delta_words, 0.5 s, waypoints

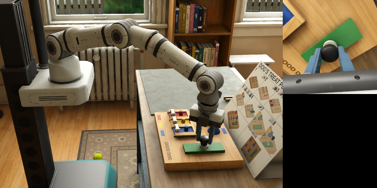R 227 666 967, 1 100 0, 88 0 -47, 33. Base. Camera 751, 0 45 89, 100 0 0

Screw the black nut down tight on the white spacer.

R right 0 cw 65 close 33 B500500500
